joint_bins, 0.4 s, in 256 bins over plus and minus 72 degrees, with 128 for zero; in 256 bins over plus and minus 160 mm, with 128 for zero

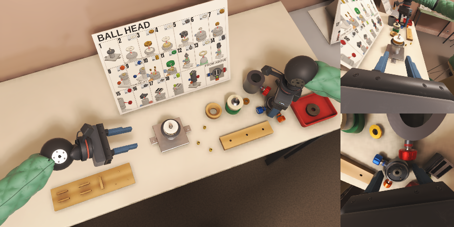R joints 86 72 -82 126 93 -93 3, 598 -360 22, -4 3 -100, 77 -64 -5, 79. L joints 92 73 -96 132 142 -30 120, 577 147 108, 9 -93 -35, -100 -9 0, 45. Torso joints 464. Camera 295 99 950, 36 -10 -93, -26 -97 0

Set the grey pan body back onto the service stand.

128 128 128 128 128 128 128 128 128 128 128 128 128 128 128 105 128
